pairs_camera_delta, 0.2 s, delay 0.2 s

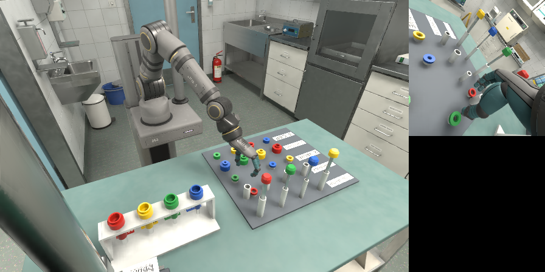R 138 105 724, 3 82 58, 72 38 -58, 50, tips 13 8 104, 17 71 106, 3 70 105. Base. Camera 595, -3 -82 -58

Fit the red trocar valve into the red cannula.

position x=+14 y=+9 z=-25 rotation rx=+0.2 ry=+2.6 rz=+1.6 grip=+1 thumb thumb_x=+0 thumb_y=-1 thumb_z=+0 index index_x=+0 index_y=+0 index_z=+0 middle middle_x=+0 middle_y=+0 middle_z=+0 | base forward=+0 left=+0 turn_left=+0.0
